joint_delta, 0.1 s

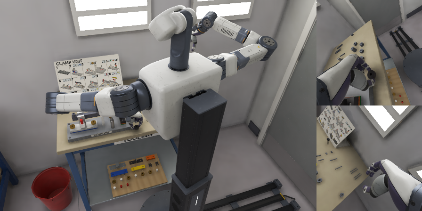R joints 74 93 -56 121 88 -70 20, 450 -401 386, 0 -1 -100, 99 17 0, 36, tips 15 21 124, 24 72 125, 6 72 125, -10 40 66, -22 39 59. L joints 70 38 -117 111 63 -24 -8, 355 41 25, 0 0 -100, -1 100 0, 14, tips 15 -26 124, 15 -67 125, 6 -44 68, -10 -40 60, -21 -40 54. Torso joints 833. Base. Camera -554 495 1015, 64 -43 -63, -55 -84 2

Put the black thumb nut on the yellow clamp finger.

R501499501499501498499501t500499500m500500500l500500500 L525501489516503499516486t500494499i501506499m500500499r500498499l500499499 T499 B500500500
